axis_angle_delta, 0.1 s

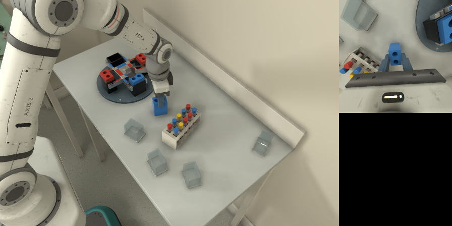R 548 135 71, 1 0 -100, 31 95 0, 32. Base. Camera 230 -432 818, 33 52 -79, 85 -53 1

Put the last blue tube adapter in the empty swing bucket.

position: -0.1 0.0 0.6; gripper: 2.3
base: 0.0 0.0 0.0
